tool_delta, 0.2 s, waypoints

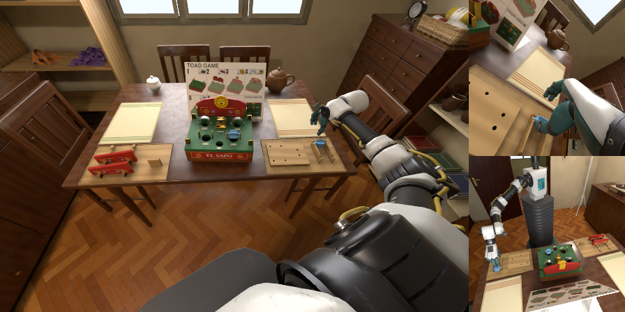R 375 545 627, 1 100 0, -4 0 100, 53, tips 15 13 125, 24 81 125, 7 81 125, -10 40 65, -21 39 59. Base. Head -30 48. Camera 684, 1 77 64, 100 -1 0

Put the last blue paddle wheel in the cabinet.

R459502529500500499499t500500500i500500500m500500500r500500500l500500501 E501500
